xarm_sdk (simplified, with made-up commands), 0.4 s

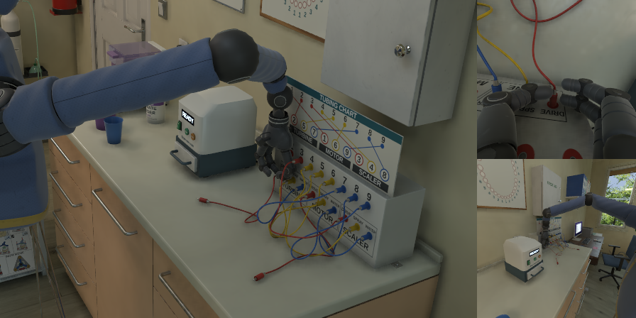R 852 -103 983, 4 2 -100, -30 95 1, 12, tips 0 -18 157, 15 17 160, -15 17 160. Base. Camera 79 -1747 1909, 33 84 -44, 94 -34 5
arm.set_servo_cartesian([851.7, -103.1, 982.9, 179.6, 2.5, -162.6])
arm.set_gripper_position(68)
arm.move_thumb(0.0, -17.7, 157.2)
arm.move_index(15.2, 17.1, 159.9)
arm.move_middle(-15.2, 16.8, 160.1)
base.move(0.0, 0.0, 0.0)

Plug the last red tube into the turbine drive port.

arm.set_servo_cartesian([854.0, -105.2, 984.9, 179.6, 2.7, -162.5])
arm.set_gripper_position(94)
arm.move_thumb(0.0, -22.4, 159.3)
arm.move_index(15.2, 16.8, 159.7)
arm.move_middle(-15.2, 16.9, 160.2)
